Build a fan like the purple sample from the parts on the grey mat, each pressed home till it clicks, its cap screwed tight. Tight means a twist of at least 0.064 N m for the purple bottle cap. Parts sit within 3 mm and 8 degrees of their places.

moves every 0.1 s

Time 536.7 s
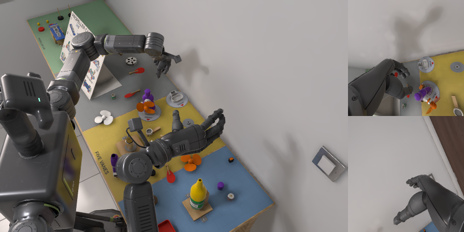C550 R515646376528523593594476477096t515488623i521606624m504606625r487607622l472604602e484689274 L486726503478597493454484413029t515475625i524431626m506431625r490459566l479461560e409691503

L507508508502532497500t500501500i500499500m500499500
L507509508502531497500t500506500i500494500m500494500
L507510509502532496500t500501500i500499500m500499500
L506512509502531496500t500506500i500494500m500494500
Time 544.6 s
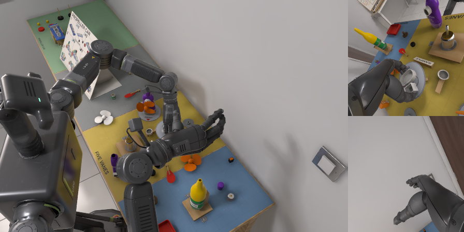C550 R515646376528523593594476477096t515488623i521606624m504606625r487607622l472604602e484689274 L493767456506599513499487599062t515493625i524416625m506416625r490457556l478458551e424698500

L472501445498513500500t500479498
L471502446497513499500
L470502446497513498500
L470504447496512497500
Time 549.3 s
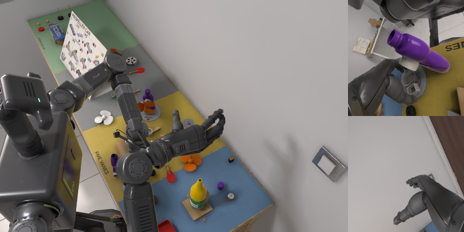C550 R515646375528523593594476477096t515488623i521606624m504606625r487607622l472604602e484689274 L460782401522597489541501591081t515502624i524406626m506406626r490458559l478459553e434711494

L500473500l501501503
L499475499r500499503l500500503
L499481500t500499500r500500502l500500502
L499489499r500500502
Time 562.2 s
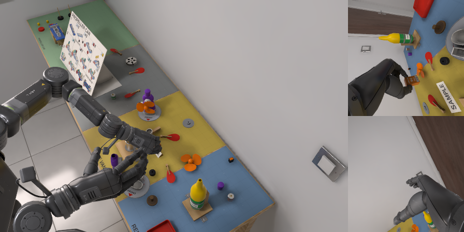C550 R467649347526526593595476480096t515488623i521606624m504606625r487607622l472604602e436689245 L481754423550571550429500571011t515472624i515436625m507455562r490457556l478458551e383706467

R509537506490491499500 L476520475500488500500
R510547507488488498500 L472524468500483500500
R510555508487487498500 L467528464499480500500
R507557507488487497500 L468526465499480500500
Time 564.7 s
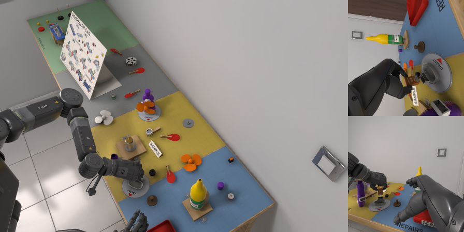C550 R459757346505557582574442535096t515488623i521606624m504606625r487607622l472604602e400743230 L462770405530572563409501542011t515472624i515436625m507455562r490457556l478458551e393724456

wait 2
Lt501481494
hold
R499498500 L500500501
hold
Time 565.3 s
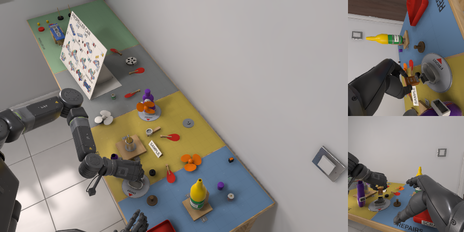C550 R459757346505557582574442535096t515488623i521606624m504606625r487607622l472604602e400743230 L462770405530572563409501542011t515472624i515436625m507455562r490457556l478458551e393724456

hold
hold
L500506500
L500512501500500501500
L500511501
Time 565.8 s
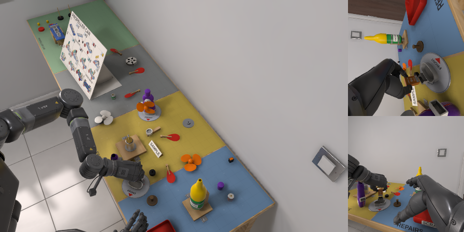C550 R458757346505557582574442535096t515488623i521606624m504606625r487607622l472604602e400743230 L463773405530572563409500542011t515472624i515436625m507455562r490457556l478458551e393725456

L500504500
hold
hold
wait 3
L500500500500499500500
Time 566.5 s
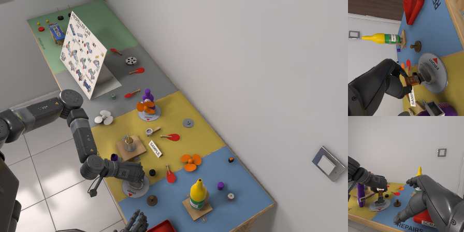C550 R458757346505557582574442535096t515488623i521606624m504606625r487607622l472604602e400743230 L463774405529572563409500542011t515472624i515436625m507455562r490457556l478458551e392725456

L500501500
L500503500
L499504499
L499505499
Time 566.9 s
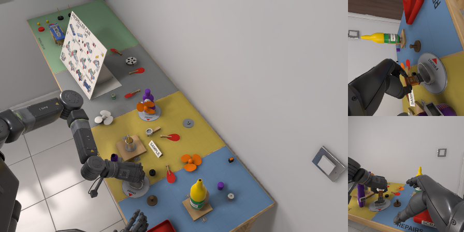C550 R458757346505557582574442535096t515488623i521606624m504606625r487607622l472604602e400743230 L463775405529572563409500542011t514472624i515436625m507455562r490457556l478458551e393726455

L499505500
L500504501500499500500
hold
hold
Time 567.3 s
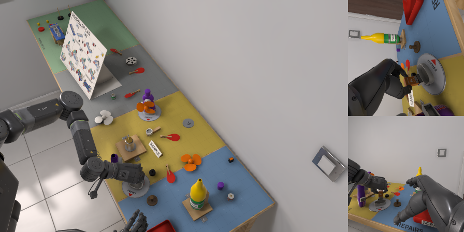C550 R458757346505557582573442535096t515488623i521606624m504606625r487607622l472604602e400743230 L463775405529572563409501541011t513472624i515436625m507455562r490457556l478458551e393727455

hold
hold
L500499502
L500495502
Lt504481494i503516495
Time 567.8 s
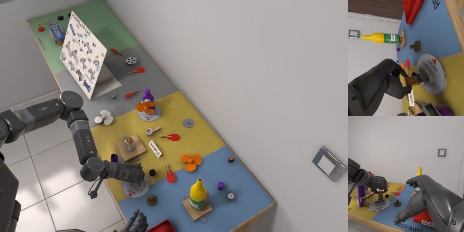C550 R458757346505557582574442535096t515488623i521606624m504606625r487607622l472604602e400743230 L463775405529572563409501541011t514472624i515436625m507455562r490457556l478458551e393727455

L500496500
hold
hold
hold
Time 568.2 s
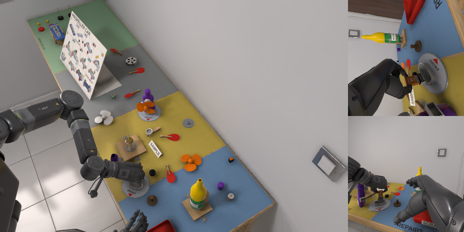C550 R458757346505557582574442535096t515488623i521606624m504606625r487607622l472604602e400743230 L463774405529572563409500541011t515471624i516435625m507455562r490457556l478458551e393726455

hold
L500500500499500500500
L500500500498499501500
L500502500
L500504500
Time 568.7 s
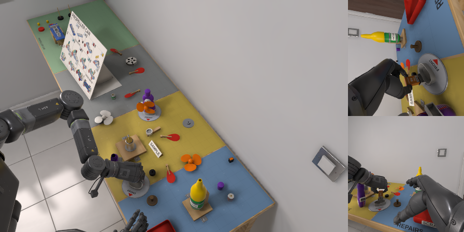C550 R458757346505557582574442535096t515488623i521606624m504606625r487607622l472604602e400743230 L463775405527573562408500540011t515471624i516436625m507455562r490457556l478458551e393726455

L499505500500499500500
L499504500
hold
hold
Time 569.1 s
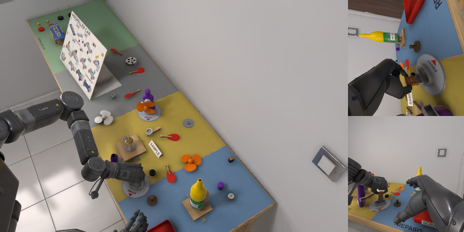C550 R458757346505557582574442535096t515488623i521606624m504606625r487607622l472604602e400743230 L463776405527573562408500539011t515471624i516435625m507455562r490457556l478458551e393727455

hold
R500499500
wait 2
L500502501t505473490i504525490m500500501
L500503501t506468487i505530487
L499505501499500500500t505468487i504531486
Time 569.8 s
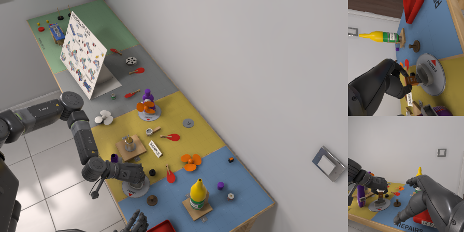C550 R458757346505557582574442535096t515488623i521606624m504606625r487607622l472604602e400743230 L463776405527573562408500539010t515471624i516436625m507455563r490457556l478458551e393727454

L499505501
L500505502t506468487
L500505502
L499507502
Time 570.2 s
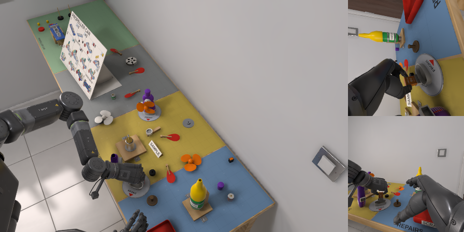C550 R458757345505557582573442535096t515488623i521606624m504606625r487607622l472604602e400743230 L463777405527574562408501539010t514471624i515436625m507455563r490457556l478458551e392728455

L498509502
L498511502
L498511503
L498512503
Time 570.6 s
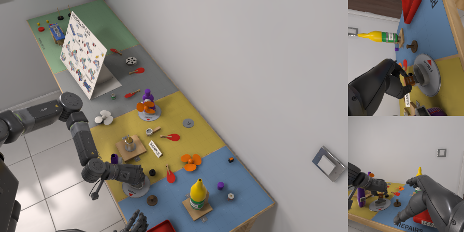C550 R458757345505557582573442535096t515488623i521606624m504606625r487607622l472604602e400743230 L463779405528573562408502539010t514470624i515436625m507455563r490457556l478458551e392728454

L497514503
Lt505469487m500500499
L498514504
L498513504
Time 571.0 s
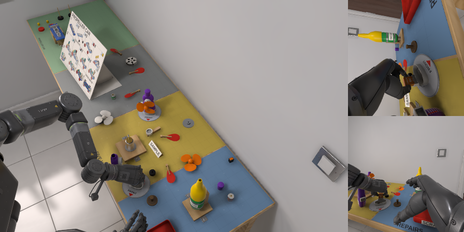C550 R458757345506557582573442535096t515488623i521606624m504606625r487607622l472604602e400743230 L462779405529573562408503539010t511470623i515435625m507455562r490457556l478458551e391729454

hold
hold
L497515504
L496517503
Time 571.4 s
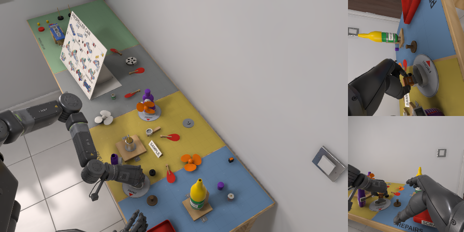C550 R458757345505557582573442535096t515488623i521606624m504606625r487607622l472604602e400743230 L462780405529573562408503539009t510469623i515435625m507455562r490457556l478458551e391729454

hold
hold
L497515504499501504500
hold
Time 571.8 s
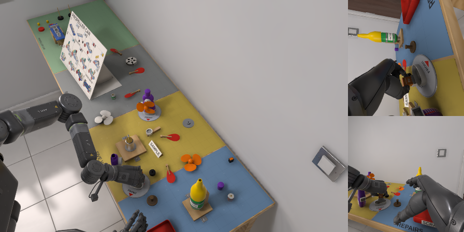C550 R458757345505557582573442535096t515488623i521606624m504606625r487607622l472604602e400743230 L462780405529573562408503540009t508469623i515434625m507455562r490457556l478458551e391730454

hold
L498514504500500503500
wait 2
L497515503e499499501
L496516503
hold
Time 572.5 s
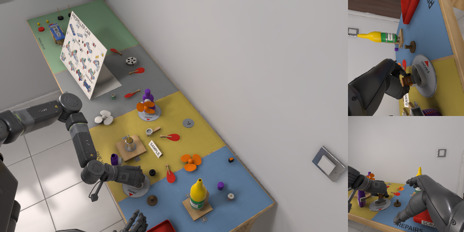C550 R458757345506557582573442535096t515488623i521606624m504606625r487607622l472604602e401742230 L462781405529573562408503539009t507469622i515434625m507455562r490457556l478458551e391729454

hold
hold
L497513503t511472490i506531487
L498510502t510475491i505528489
L499507502t510478493i505526491
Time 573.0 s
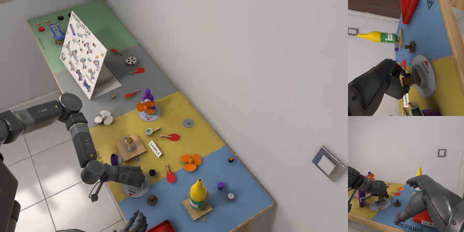C550 R458757345505557582573442535096t515488623i521606624m504606625r487607622l472604602e400743230 L462781405529573562408503539009t507469622i515434625m507455562r490457556l478458551e391729454

L499505501t510479493i504524491
L499503500t509480494i502523492
L500501499t508481494
Lt508481495i503522493
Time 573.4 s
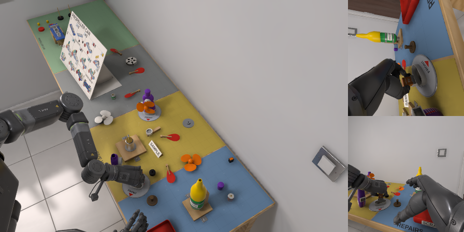C550 R458757346505557582574442535096t515488623i521606624m504606625r487607622l472604602e400743230 L462780405528574562408501539010t509470623i516434625m507455562r490457556l478458551e392729454

Lt507481495i502521493
Lt507481495
hold
Lt507481494i503520493
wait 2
Lt507479493i504522492
Lt505484496i503517495
Lt502495499i501506499
Lt500501500i499500500
Lt500501500i499499500
Lt501502500i500498500
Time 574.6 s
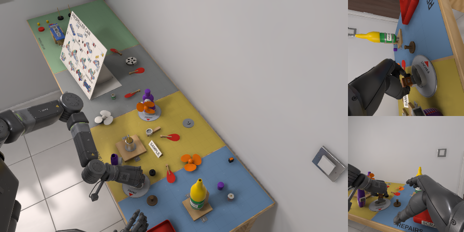C550 R458757346505557582574442535096t515488623i521606624m504606625r487607622l472604602e400743230 L462781404527574561408501540013t508472623i515433626m507455562r490457556l478458551e392729454

Lt500502500i500498500
Lt502506500i501495499m500501502r500501501l500501501
Lt504505501i500496500m500501506r500501502l500500503
Lt505504501m500501509r500502506l500501503
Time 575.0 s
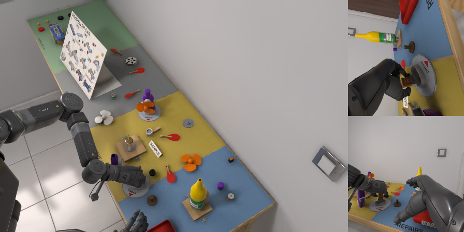C550 R458757346505557582574442535096t515488623i521606624m504606625r487607622l472604602e400743230 L462781405527574561408501540018t509476623i515429625m507456563r490457556l478459552e392729454

Lt504501501m500501507r500501504l501503504
L500498500t503500500m499500505r500501507l501502505
L500494500t502500500r500501505l500500503
L500488500m500500502r500501503l500499503
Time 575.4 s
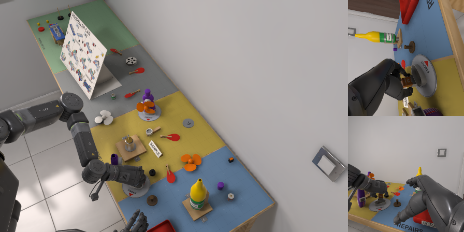C550 R458757346505557582574442535096t515488623i521606624m504606625r487607622l472604602e400743230 L462780405527574561408501540021t514478624i515427626m506457572r490460564l478461558e392728454

L500481500m500500502r500500502l501500502
L500477500499500501500r500500501l501500501
L500481502493500503500m500499501
L500488503488500506500
